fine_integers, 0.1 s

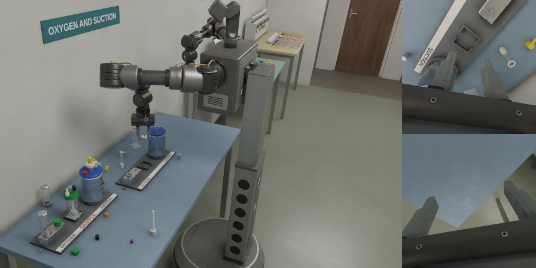R 389 -339 283, 0 0 -100, 78 -63 0, 98. L 394 220 204, 0 0 -100, 91 42 0, 37. Base. Camera -401 1607 1052, 30 -84 -46, -93 -36 6
38938,-33886,28277,-28337,-13531,58,9760,39388,22011,20427,16918,26448,-27,3708,0,0,0

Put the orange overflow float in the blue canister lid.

38910,-33927,28277,-28344,-13534,55,9760,38941,28344,18778,14745,27712,-44,3708,-1,0,-3
